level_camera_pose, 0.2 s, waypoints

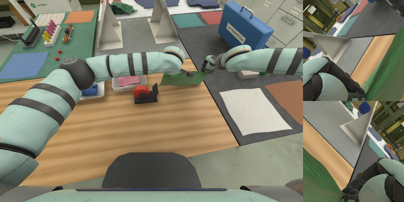R 271 422 440, -2 99 13, -13 -13 98, 0, tips 13 31 105, 18 41 105, 5 40 105. L 96 413 415, 2 99 12, -17 12 -98, 0, tips 12 -32 105, 17 -39 104, 5 -42 106. Base. Head 0 52. Camera 1353, 0 86 52, 100 0 0
R568605360498599513487487598000t500500500i500500500m500500500 L524603354502599512483512402000t500500500i500500500m500500500 B500500500 E500500

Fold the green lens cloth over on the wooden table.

R569607355498599515487485598000t503524489i497485493m499493496 L525604348502599513483513402000t504476489i499513493m499509495
